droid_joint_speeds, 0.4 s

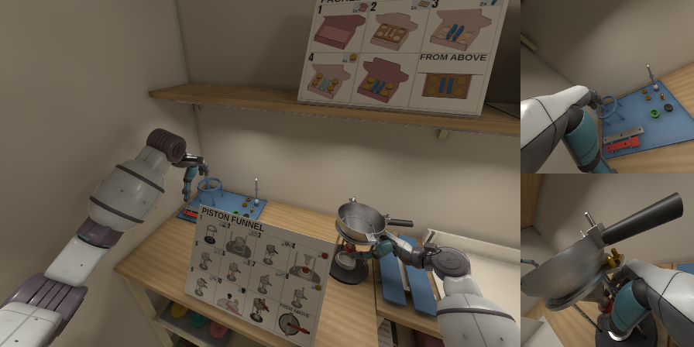R joints 18 26 8 96 82 -67 13, 647 -268 96, -3 88 -47, 100 4 0, 36, tips 22 30 153, 30 88 155, 5 85 154. L joints 52 36 -21 97 33 -89 18, 780 331 228, 0 7 -100, -100 3 1, 119, tips 22 30 142, 30 -146 143, 5 -146 144. Torso joints 553. Base. Camera 138 9 696, 85 9 -52, 10 -99 0

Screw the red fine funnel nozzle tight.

[-0.17, -0.07, 0.07, 0.24, -0.29, 0.25, 0.30, 0.68, 0.000, 0.000, 0.000, 0.000, -0.007, 0.000, 0.000, 0.000, 0.000, 0.00, 0.00, 0.00, 0.01, 0.00, 0.00, 0.00, 0.00, 0.000, 0.000, 0.000, 0.000, 0.000, 0.000, 0.000, 0.000, 0.000, 0.000, 0.000, 0.000, 0.000]
